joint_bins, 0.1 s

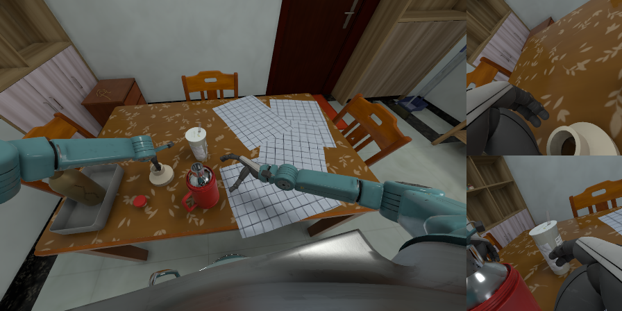R joints 30 46 -66 101 -130 2 -111, 428 -59 162, -3 91 -41, 100 4 0, 96, tips 15 -24 116, 22 118 117, 4 119 118. L joints 87 25 -124 75 -131 59 -68, 581 238 115, 0 0 -100, -82 -57 0, 63, tips 15 -7 125, 21 -86 126, 4 -86 125. Torso joints 389. Base. Head -13 52. Camera 116 -17 679, 60 -14 -79, -22 -97 0

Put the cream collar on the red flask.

120 120 137 128 123 135 125 255 128 128 128 128 128 128 128 128 128 125 127 128 125 127 126 129 169 128 128 128 128 128 128 128 128 128 128 128 128 128 128 128
